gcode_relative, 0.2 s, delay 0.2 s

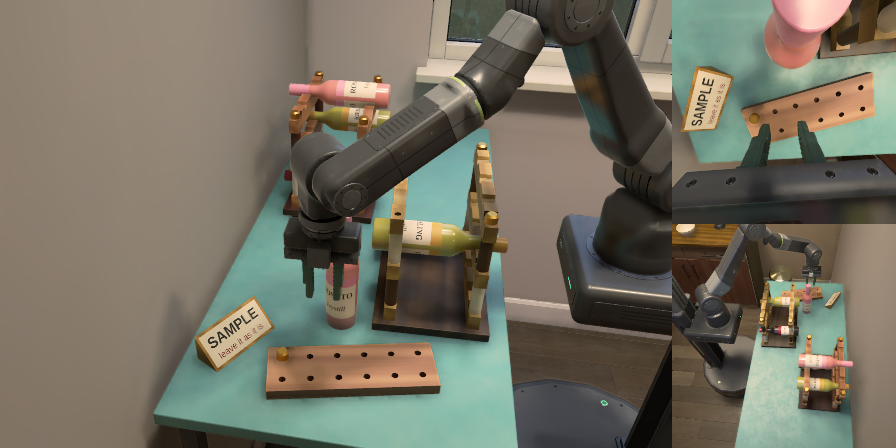R 599 280 153, -1 -1 -100, -100 -4 1, 33. Base. Camera 452 985 757, 15 -82 -55, -98 -19 1

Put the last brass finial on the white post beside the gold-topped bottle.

G91 G1 X21.7 Y10.9 Z-26.8
